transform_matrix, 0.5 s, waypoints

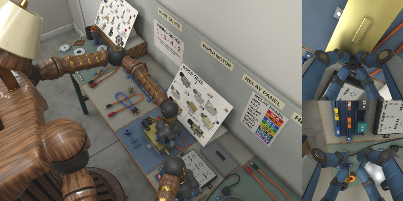R 427 -514 158, 19 -15 -97, 68 -70 24, 30, tips 0 -25 179, 25 0 179, 0 25 179, -25 0 179. L 552 -220 84, 0 0 -100, 28 96 -1, 23, tips 0 22 179, 21 0 179, 0 -21 180, -22 0 179. Base. Camera 76 -760 1338, 35 51 -78, 81 -58 -1
right matrix: 0.711 0.676 0.192 0.427 0.702 -0.696 -0.147 -0.514 0.034 0.240 -0.970 0.158; gripper: 0.030; thumb: 0.000 -0.025 0.179; index: 0.025 0.000 0.179; middle: 0.000 0.025 0.179; ring: -0.025 0.000 0.179
left matrix: -0.959 0.285 -0.004 0.552 0.285 0.959 -0.005 -0.220 0.002 -0.006 -1.000 0.084; gripper: 0.023; thumb: 0.000 0.022 0.179; index: 0.021 0.000 0.179; middle: 0.000 -0.021 0.180; ring: -0.022 0.000 0.179
base: 0.000 0.000 0.000

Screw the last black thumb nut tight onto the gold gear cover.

right matrix: 0.711 0.676 0.193 0.427 0.702 -0.696 -0.148 -0.514 0.034 0.240 -0.970 0.158; thumb: 0.000 -0.024 0.179; index: 0.024 0.000 0.179; middle: -0.001 0.025 0.178; ring: -0.026 0.000 0.179
left matrix: -0.697 0.717 -0.007 0.553 0.717 0.697 0.000 -0.220 0.005 -0.006 -1.000 0.084; gripper: 0.003; thumb: 0.000 0.005 0.171; index: -0.001 0.000 0.166; middle: 0.001 0.001 0.167; ring: 0.000 0.000 0.168
